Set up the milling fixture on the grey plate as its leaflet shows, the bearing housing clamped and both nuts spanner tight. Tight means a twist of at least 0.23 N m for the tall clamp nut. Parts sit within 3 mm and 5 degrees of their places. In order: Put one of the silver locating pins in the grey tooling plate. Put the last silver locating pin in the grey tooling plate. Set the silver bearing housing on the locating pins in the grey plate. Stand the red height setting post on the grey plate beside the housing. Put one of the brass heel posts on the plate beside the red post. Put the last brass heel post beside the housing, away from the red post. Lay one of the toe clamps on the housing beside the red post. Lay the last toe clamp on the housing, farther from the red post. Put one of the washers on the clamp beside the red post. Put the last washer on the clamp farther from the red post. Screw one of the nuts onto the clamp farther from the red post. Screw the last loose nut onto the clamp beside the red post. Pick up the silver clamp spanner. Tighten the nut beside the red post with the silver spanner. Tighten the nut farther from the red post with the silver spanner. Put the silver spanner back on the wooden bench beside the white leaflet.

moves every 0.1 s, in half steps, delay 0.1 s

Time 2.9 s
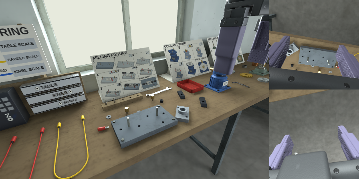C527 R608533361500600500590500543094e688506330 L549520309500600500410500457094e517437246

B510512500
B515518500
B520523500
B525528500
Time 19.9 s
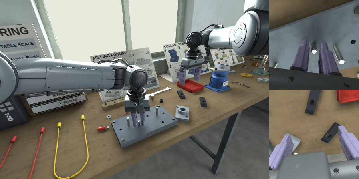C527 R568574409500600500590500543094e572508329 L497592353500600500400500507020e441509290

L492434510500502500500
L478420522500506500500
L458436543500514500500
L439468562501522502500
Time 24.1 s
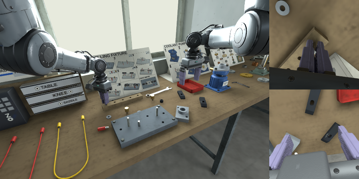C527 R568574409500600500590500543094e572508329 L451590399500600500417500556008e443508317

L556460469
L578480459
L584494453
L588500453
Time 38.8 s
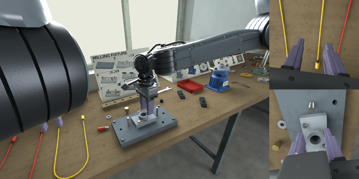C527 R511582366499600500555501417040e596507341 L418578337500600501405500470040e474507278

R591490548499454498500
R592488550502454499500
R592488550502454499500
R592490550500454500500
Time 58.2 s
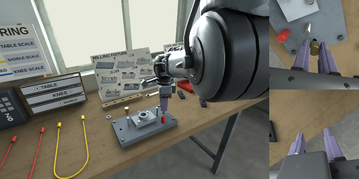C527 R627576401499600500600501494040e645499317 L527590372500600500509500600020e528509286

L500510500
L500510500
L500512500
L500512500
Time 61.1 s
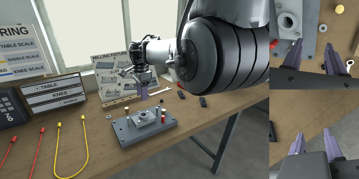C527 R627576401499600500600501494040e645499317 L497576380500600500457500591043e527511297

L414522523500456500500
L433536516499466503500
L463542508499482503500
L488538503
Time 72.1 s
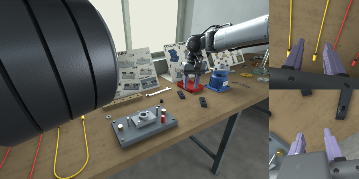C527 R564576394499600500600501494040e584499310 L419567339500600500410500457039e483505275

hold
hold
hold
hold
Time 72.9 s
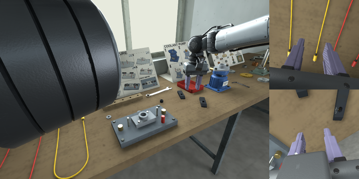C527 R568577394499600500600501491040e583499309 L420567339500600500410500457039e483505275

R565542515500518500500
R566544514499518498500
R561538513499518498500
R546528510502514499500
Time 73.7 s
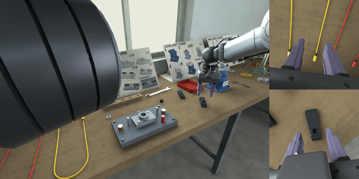C527 R587590399500600500596500471048e578503316 L420567339500600500410500457039e483505275

hold
R500516500
R500534500
R500540500
R500538500
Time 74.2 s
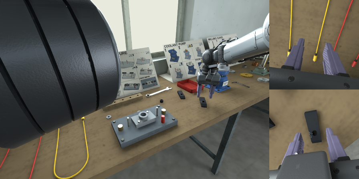C527 R587595398500600500596500471048e581504318 L420567339500600500410500457039e482505275

R500532500
R500526500
R500514500
R500504500
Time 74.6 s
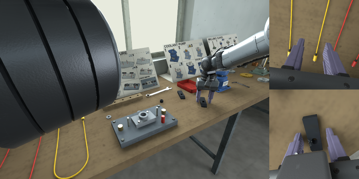C527 R587602399500600500596500471048e583504320 L420567339500600500410500457039e482505275

hold
R500500500500502500460
R500500500500502500460
R500500500500500500460
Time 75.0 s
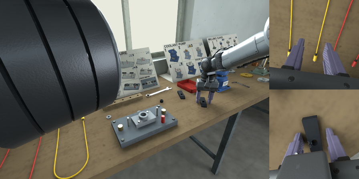C527 R587602399500600500596500471048e583504320 L420567339500600500410500457039e482505275

R500500500500500500460
R500500500500500500471
hold
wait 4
Re514500504
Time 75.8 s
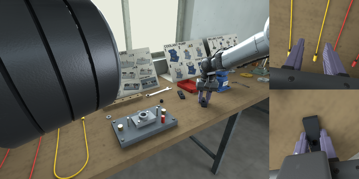C527 R587602399500600500596500471026e583504320 L420567339500600500410500457039e482505275

Re525498504
Re529498506
R500488500
R500462500e498496489
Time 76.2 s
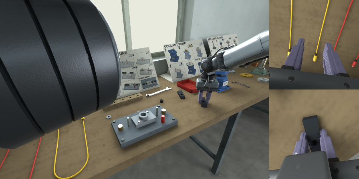C527 R587601398500600500596500471026e588504320 L420567339500600500410500457039e482505275

R493438500
R485420495500504500500
R463424485498512501500
R435452473497522499500
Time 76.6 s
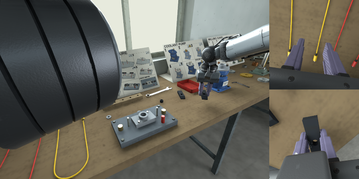C527 R583585397500600500594500467026e579502314 L420567339500600500410500457039e482505275

R418476467499530498500
R413490463500532500500
R409496461501532502500
R405496461501534502500
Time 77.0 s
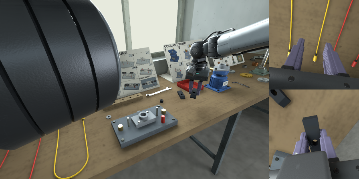C527 R564582389500600500584500445026e590497308 L420567339500600500410500457039e482505275

R407496460500534500500
R407496460500532500500
R407496460501532502500
R407496460499532503500
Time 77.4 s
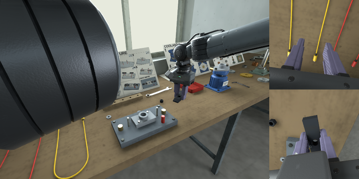C527 R543581380500600500567500426026e603498319 L420567339500600500410500457039e482505275

R409496461498532501500
R413496463500530500500
R428498468500526500500
R446498476498518501500
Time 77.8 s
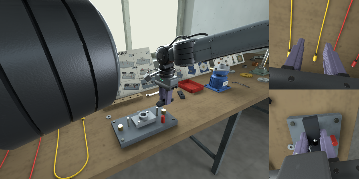C527 R527581373500600500550500413026e603503331 L420567339500600500410500457039e482505274

R465496484498512501500
hold
hold
hold
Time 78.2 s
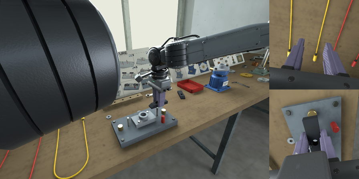C527 R521581370500600499543500410026e599506336 L420567339500600500410500457039e482505275

hold
R497502499
R499506498502500499500
R499508498
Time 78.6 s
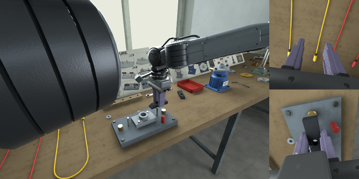C527 R521582369500600500543500410026e599506336 L420567339500600500410500457039e482505275

R499510498
R499510498
R499510498
R500510500
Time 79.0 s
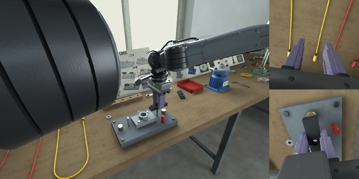C527 R520584369500600500543500410026e598506335 L420567339500600500410500457039e482505275

R500510500
R500510500
R500510500
R500510500
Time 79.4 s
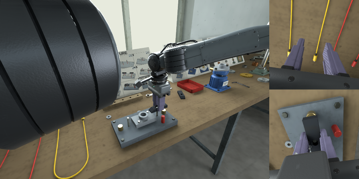C527 R520587369500600500543500410026e596506333 L420567339500600500410500457039e482505275

R500510500e499498498
R500510500
R501510502
R499510498
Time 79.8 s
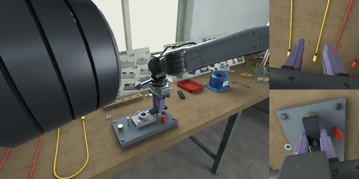C527 R520589369500600500543500410026e595506332 L420567339500600500410500457039e483505275

R500510500
R500506500
R500502500
hold
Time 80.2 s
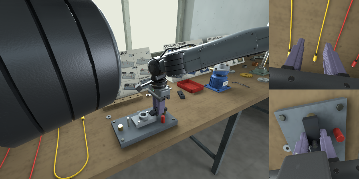C527 R520590369500600500543500410026e595506332 L420567339500600500410500457039e483505275

hold
R500498500
hold
hold
hold
R500500500500500500515
R500500500500500500510
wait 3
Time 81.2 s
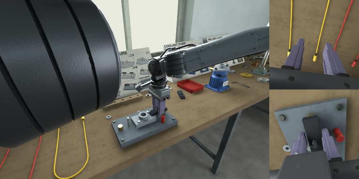C527 R520590369500600500543500410036e595506332 L420567339500600500410500457039e483505275

hold
R500494500
R500472500
R507454508500498500512
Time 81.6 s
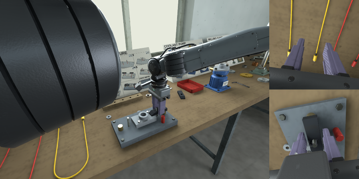C527 R520588369500600500543500410036e596506333 L420567338500600500410500457039e483505275

R527460530500484500500
R543478553500468500500
R557496569500460500500
R561510576500456500500
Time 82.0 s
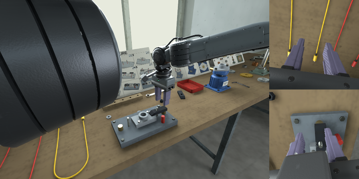C527 R529582380500600500561500420048e600504330 L420567339500600500410500457039e483505275

R566516577500454500500
R567516579500454500500
R566516577500454500500
R565514578502454499500
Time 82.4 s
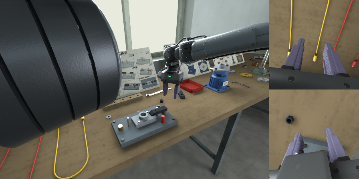C527 R543586397499600500585500447048e591504324 L420567339500600500410500457039e483505275

R566514577502456499500
R566514577500456500500
R561514576500456500500
R555512570500460500500
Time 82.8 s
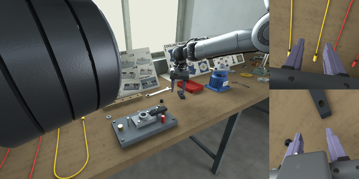C527 R556589412499600500597501475048e585507329 L420567339500600500410500457039e483505275

R545508552500470500500e502510547
R528506532500480500500
R514504515
R503500505
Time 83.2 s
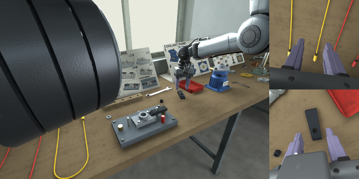C527 R564591422499600500600501495048e584510340 L420567339500600500410500457039e483505275

hold
hold
R501516497502500499500
R501532497
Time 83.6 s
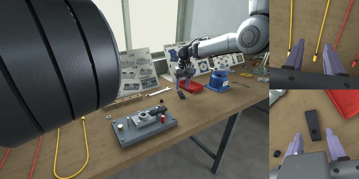C527 R564592422500600500600500495048e585510340 L420567339500600500410500457039e483505275

R501538497
R498536501
R500532500
R502526499
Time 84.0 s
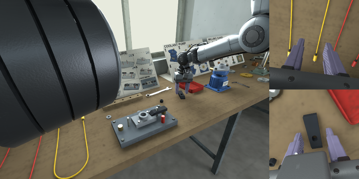C527 R565600422500600500600500495048e588509343 L420567339500600500410500457039e482505275

R500514500
hold
hold
R500500500499500498460
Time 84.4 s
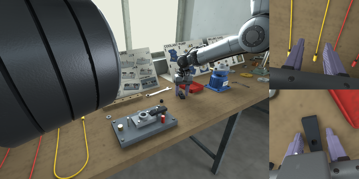C527 R565602422500600500600500495048e588509344 L420567339500600500410500457039e483505275

R500500500499500498460
R500498500500498500460
R500500500
hold
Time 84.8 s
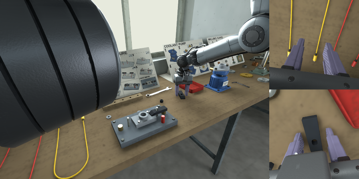C527 R565602422500600500600500496038e588509344 L420567339500600500410500457039e482505275

R500500500500500500462
hold
hold
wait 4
R498472501
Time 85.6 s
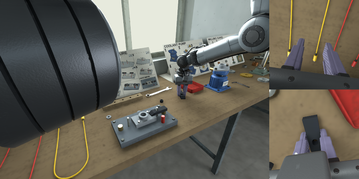C527 R565602422500600500600500496026e588509344 L420567339500600500410500457039e483505275

R498442501
R492420498500498500500
R483414487500490500500
R460434468500472500500
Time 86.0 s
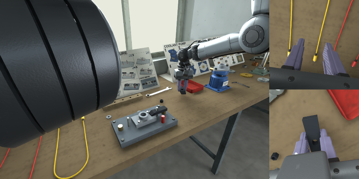C527 R563588421500600500600500498026e583509337 L420567339500600500410500457039e483505275

R439462448500454500500
R426484437500446500500
R425496435500444500500
R422500435498444501500
